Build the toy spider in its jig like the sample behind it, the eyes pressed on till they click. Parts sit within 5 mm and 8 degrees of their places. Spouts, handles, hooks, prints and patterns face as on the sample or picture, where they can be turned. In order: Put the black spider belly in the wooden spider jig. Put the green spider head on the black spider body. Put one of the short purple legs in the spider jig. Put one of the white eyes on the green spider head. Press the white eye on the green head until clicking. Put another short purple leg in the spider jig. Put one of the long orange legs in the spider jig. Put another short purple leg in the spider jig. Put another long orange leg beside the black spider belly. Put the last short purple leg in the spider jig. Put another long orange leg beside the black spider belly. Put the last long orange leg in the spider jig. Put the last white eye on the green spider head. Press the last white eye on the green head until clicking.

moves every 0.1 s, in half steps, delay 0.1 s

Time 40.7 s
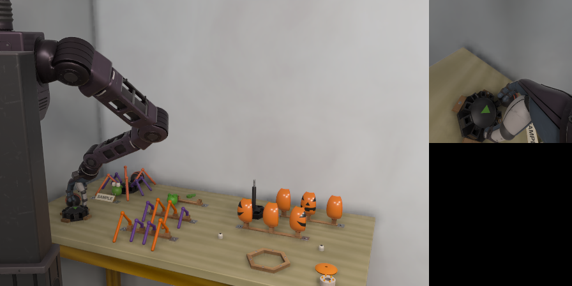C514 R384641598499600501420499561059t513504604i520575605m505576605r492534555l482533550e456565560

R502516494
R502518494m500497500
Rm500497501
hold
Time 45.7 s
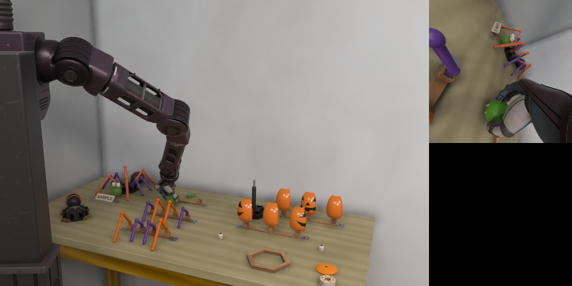C514 R462647622535590525436504577038t513514604i520565605m505565605r492534555l482533550e472558549

Ri500495500m500495500
Rt500499500i499500500m500495500
Rt500501500i500499500m500499499
Rt501511498i499496499m500496498r500500499l500500499
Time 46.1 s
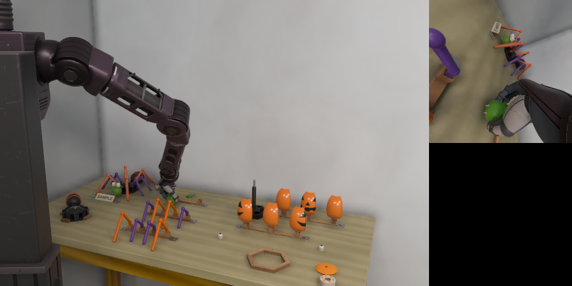C514 R462647622535590525436504577035t513514604i520562605m505560606r492534555l482533550e472558549

Rt501520496i499491498m500493497r500500497l501500498
Rt501518497
R499496499m500492498l501500498
R499492499t501517496i499491498r500500498l500500498
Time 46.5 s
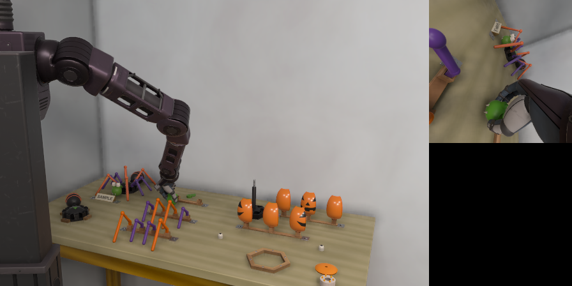C514 R462647622535590525436504577031t513517604i520561605m505560605r492534553l483533548e472558549

R499486499m500491497r500500498
R499482499t501518496i499490498r500500498l500500498
R499478499r499500498
R499474501t501519495r499500498l500501498
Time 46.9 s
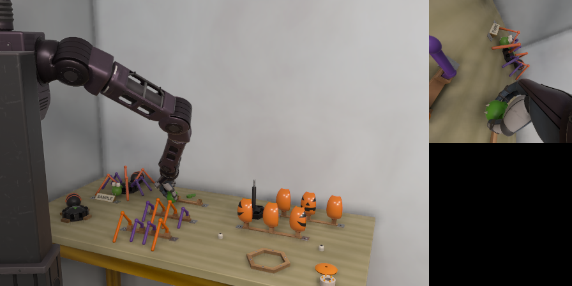C514 R463644621535590525436504577031t513517604i520561605m505560605r492534551l482533546e474556549

R497472500m500490497r500500498
R499472499t501520495i499490498r500501498l500501498
R499476499i499489498
Rl500501499
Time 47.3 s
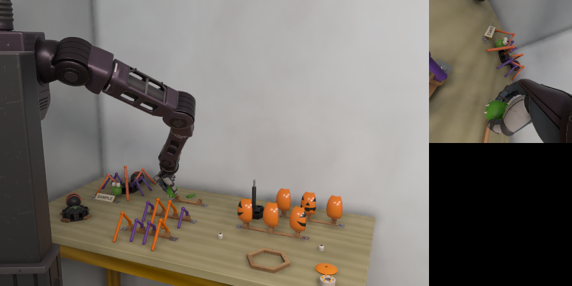C514 R462639622535590525436504577031t513517604i520561605m506560605r492534548l482534544e476552548

Rt501521494r500501499
hold
Rt501522494i498489497m499489496r500501499
Rt502522494i498488497r500501499
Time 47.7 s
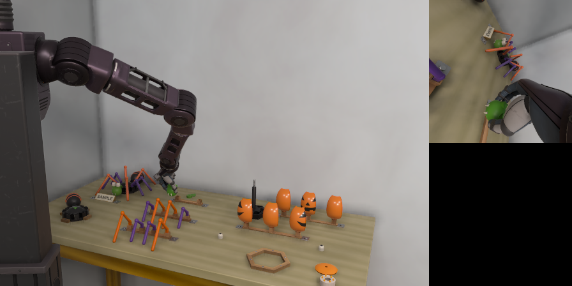C514 R463638622535590525436504577031t513517604i520561605m506560605r492535547l482535543e477551548

R494496498500498500500t502523494m499488496
R479486487500492500500
R459476474500486500500
R434476460499480501500
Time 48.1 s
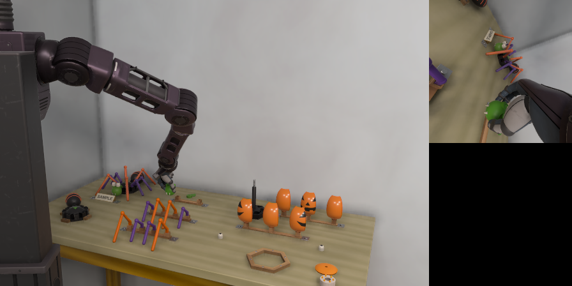C514 R460636620534590526433504574031t513517604i520560605m505560605r492536547l482535543e478550548

R415484451499478501500
R404492445499476501500e505502488
R403496444500476503500e501504493
R403496444500476503500e497512495
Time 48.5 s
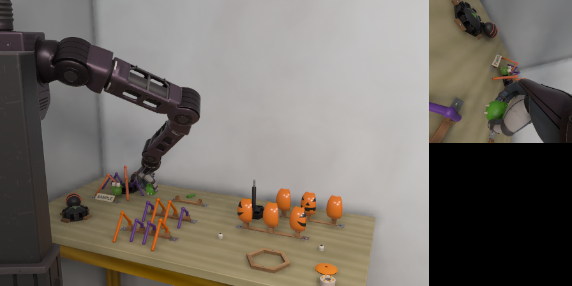C514 R443633610529591531422503563031t513517604i520560605m505560605r492536547l482535543e480549544

R403498444499476501500
R403498447499476501500
R403500444499476501500
R404500445499476501500
